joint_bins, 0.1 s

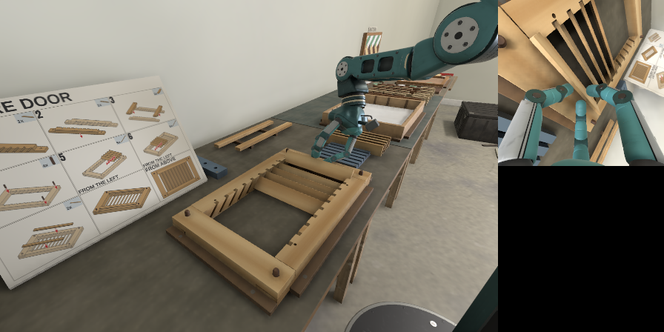R joints 55 22 57 11 -106 -58, 383 -226 59, 56 40 -73, 83 -25 50, 23, tips 0 -23 154, 16 9 152, -16 9 153. Torso joints 835. Base. Camera 475 393 357, 15 -86 -48, -99 -16 -2

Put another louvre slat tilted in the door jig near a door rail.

129 126 141 119 121 129 46 128 128 128 128 128 128 128 128 128 128 128 128 128
